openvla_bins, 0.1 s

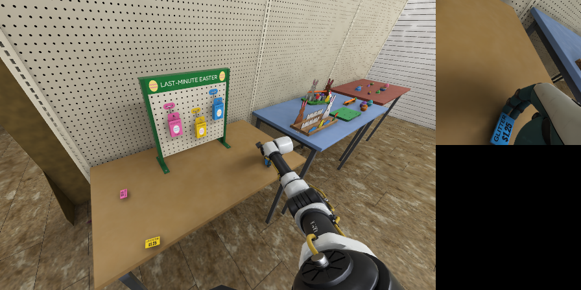R 288 94 915, -3 80 60, 15 -59 79, 48, tips 15 15 124, 24 78 126, 7 77 126, -10 40 66, -22 39 59. Base. Head -34 34. Camera 1438, 3 -80 -60

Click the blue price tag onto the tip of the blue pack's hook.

128 128 128 128 128 128 108 128 127 128 128 127 128 128 129 128 128 128 128 128 128 128 128 128 128 128 128
